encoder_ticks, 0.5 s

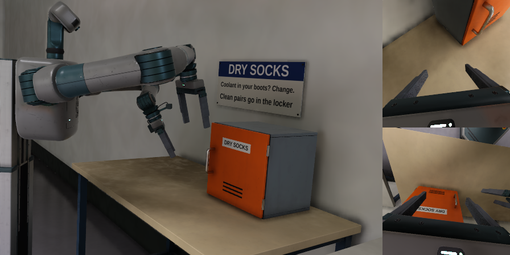R joints 103 28 -84 107 -88 87 -131, 606 -52 1136, 23 14 -96, -52 86 0, 128. L joints 97 50 -112 141 -130 79 99, 524 224 960, 50 0 -87, 2 -100 0, 122. Torso joints 729. Base. Camera 507 -1552 1308, 5 99 -13, 100 -5 6
3216,2366,1090,3262,1048,3042,554,128,3156,2619,779,3656,567,2950,3173,122,729,0,0,2048

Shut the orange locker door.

done
